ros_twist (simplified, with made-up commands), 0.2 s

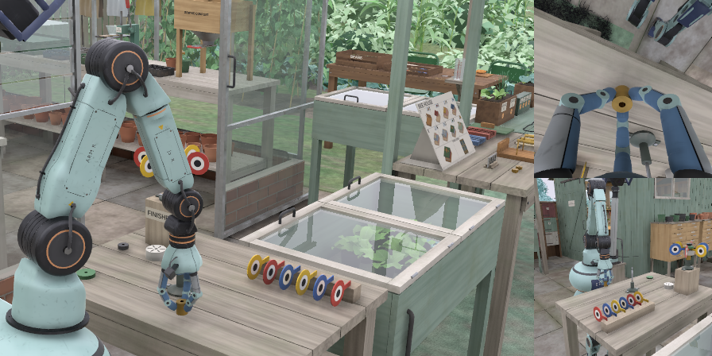R 263 -74 50, 0 -1 -100, 3 100 -1, 21, tips 0 -19 146, 16 8 146, -16 9 147. Base. Camera -871 -1206 852, 75 59 -29, 63 -78 5

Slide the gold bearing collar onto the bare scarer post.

twist: {linear: {x: -0.001, y: 0.002, z: 0.022}, angular: {x: 0.00, y: 0.00, z: 0.00}}
gripper: {position: 0.006}
thumb: {thumb_x: 0.000, thumb_y: 0.005, thumb_z: -0.005}
index: {index_x: 0.000, index_y: 0.000, index_z: -0.005}
middle: {middle_x: 0.005, middle_y: 0.000, middle_z: -0.005}
cmd_vel: {linear: {x: 0.000, y: 0.000}, angular: {z: 0.00}}
